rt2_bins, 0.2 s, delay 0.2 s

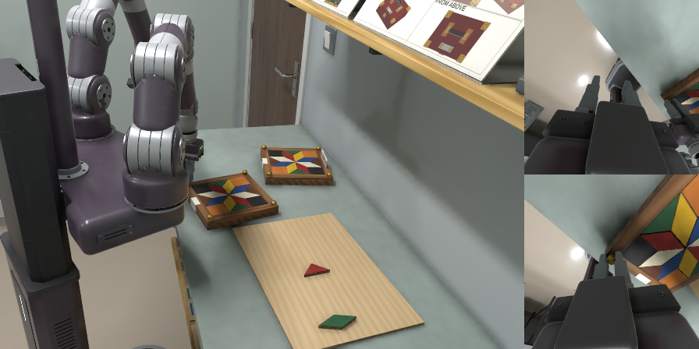R 301 117 56, 0 0 -100, 61 -79 0, 15. L 325 370 159, 1 0 -100, 30 -95 1, 42. Base. Camera -314 -972 756, 56 67 -48, 79 -61 6

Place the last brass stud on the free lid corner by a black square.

0 128 128 127 128 128 128 231 128 128 128 128 128 128 141 128 128 128
